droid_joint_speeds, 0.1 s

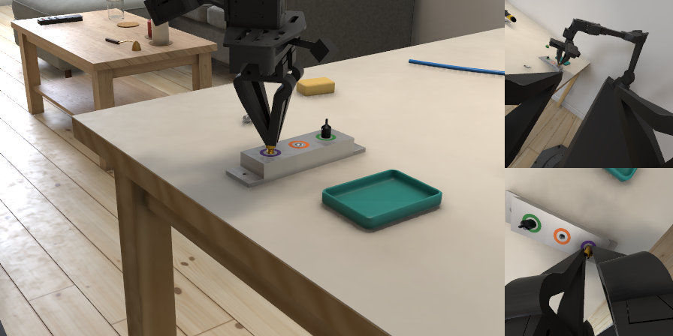R joints 38 37 73 0 71 -97, 460 -153 42, 0 0 -100, -70 -72 0, 9. L joints 48 -23 152 142 38 46, 241 154 225, 33 -94 -12, -89 -35 29, 66. Camera 132 -674 275, 47 79 -40, 86 -51 0

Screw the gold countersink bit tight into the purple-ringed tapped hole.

[0.00, 0.01, -0.01, 0.00, 0.00, 2.02, 1.00, 0.00, 0.00, 0.00, 0.00, 0.00, 0.00, 0.00]
